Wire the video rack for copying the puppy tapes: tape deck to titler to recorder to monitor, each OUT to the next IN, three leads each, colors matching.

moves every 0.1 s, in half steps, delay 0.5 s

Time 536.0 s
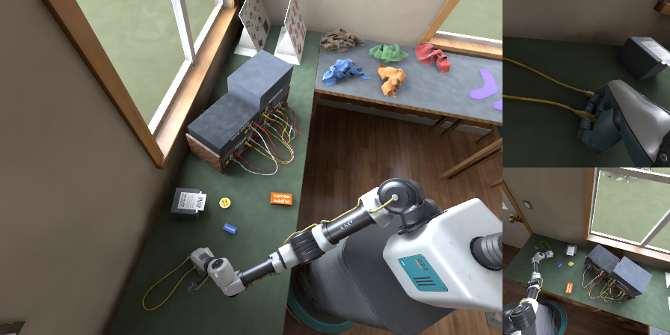C561 R449765277476595481437500578000t518535605i519556607m506543567r490540559l479539554e553704286

R510378515509502514500t501511494i502490494r499502499l500501499
R510380515509500514500t502512493i503489493
R510380515509498514500t502514493i503488493
R512380517508498515500t502509496i502492496
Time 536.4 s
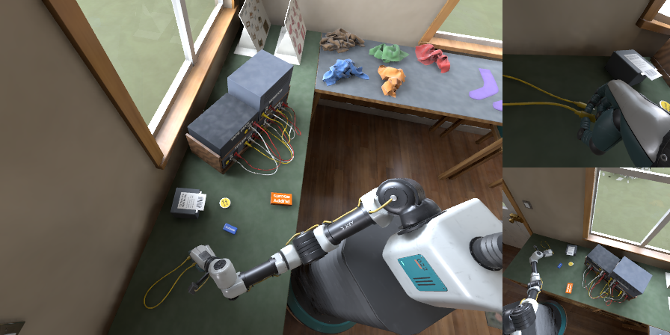C561 R450751279470594487441492581000t518535606i519556607m507544564r490541557l478540552e557708286

R512380517506498514500t501506498i501495498
R510380515506498514500
R510380515505496513500t501506497
R510378515502496513500
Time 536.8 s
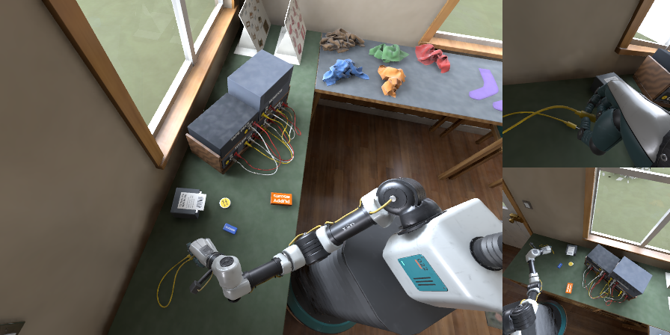C561 R451729282461592493444482581000t517535606i519556607m507545563r490543556l478542551e560710286

R512378517499496513500
R510380515498494514500
R510380512498492514500
R510378512498492514500
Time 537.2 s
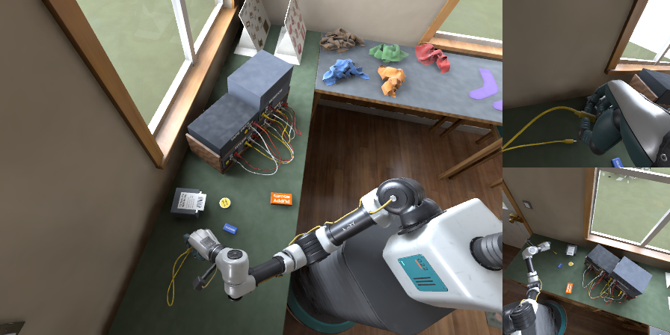C561 R453707285453588497445473579001t518535606i519557608m507545563r490543555l478542551e559708286

R509378511496492513500
R507380510495492512500
R507378507495490512500
R507378507495490512500
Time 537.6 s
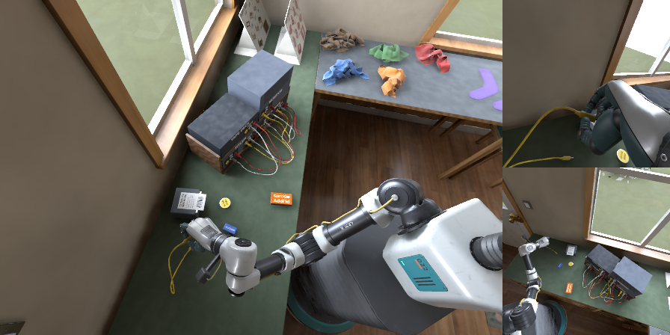C561 R454684288445584495445468577001t518535606i519557608m507545563r490543555l478542551e554704285

R507378504496490510500
R506382503495492509500
R504392501496492507500
R504410501497494506500
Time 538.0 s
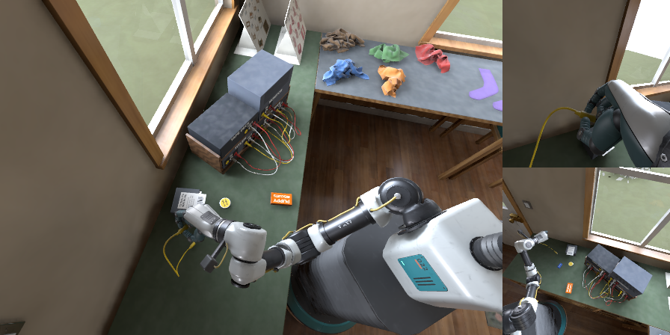C561 R455661291439578490443466575001t518535606i519557608m507545563r490543555l478542551e546696285

R504432498499496504500
R504452498497498503500
R503474497
R504486498
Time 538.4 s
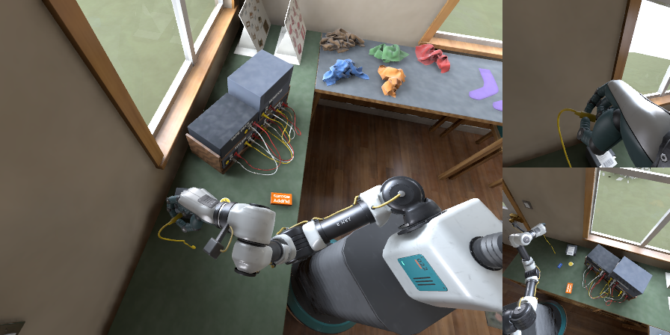C561 R456639292435574483441464572001t518535606i519557608m507545563r490543555l478542551e537683284

R504494498
hold
hold
hold
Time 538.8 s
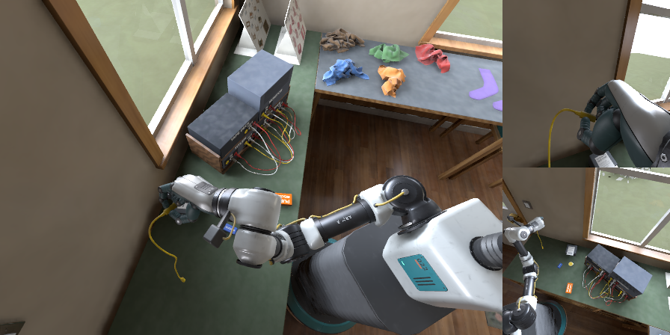C561 R456625292433572480440464571001t518535606i519557608m507545563r490543555l478542551e533673283

hold
hold
hold
B497502500
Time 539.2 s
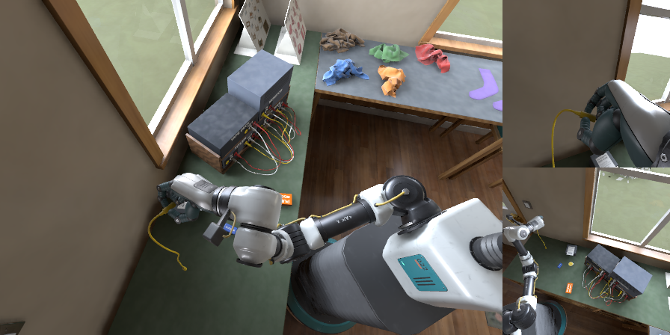C561 R456624292433572480440464571001t518535606i519557608m507545563r490543555l478542551e532672283

B489509500
R508496497 B477518501
B467524501
B464526501
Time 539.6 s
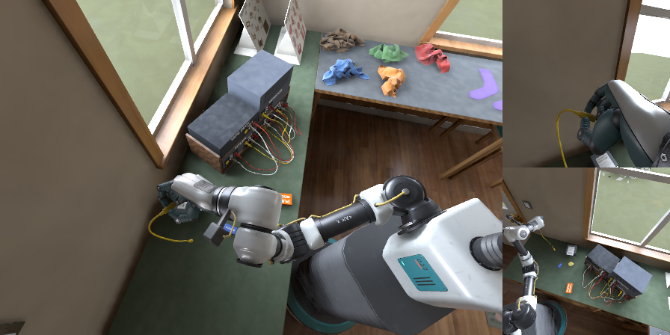C561 R456624292433572480440464571001t518535606i519557608m507545563r490543555l478542551e532672283

B469523500
B480515500
hold
hold
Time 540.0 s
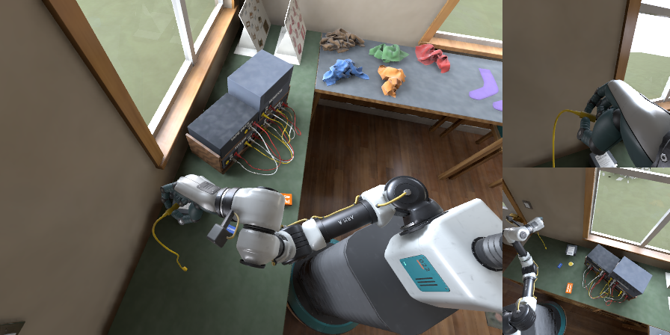C561 R459625291434572480440464571001t518535606i519557608m507545563r490543555l478542551e538672281

hold
hold
hold
hold
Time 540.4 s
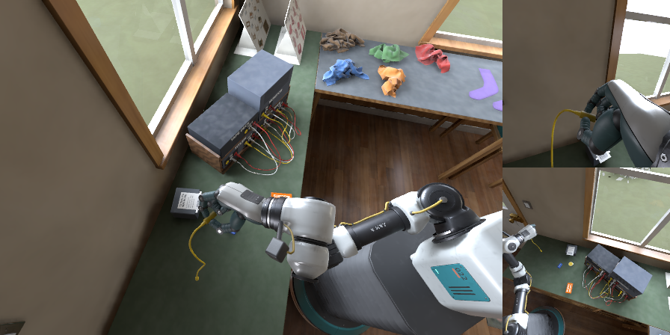C561 R479622286432571480440463571001t518535606i519557608m507545563r490543555l478542551e553672278

hold
hold
hold
hold
